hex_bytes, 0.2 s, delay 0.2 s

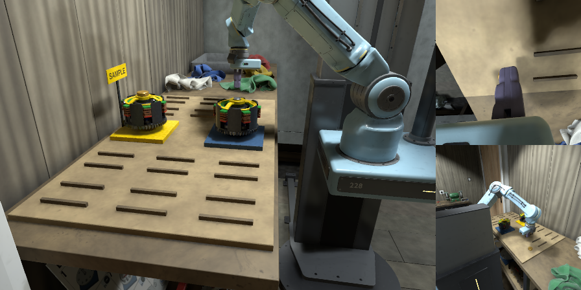R 69 250 1090, -2 98 -18, -100 -1 8, 0. Base. Camera 343, 0 41 91, 100 0 0

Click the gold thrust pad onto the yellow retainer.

7687E584D81B74E755795800800800
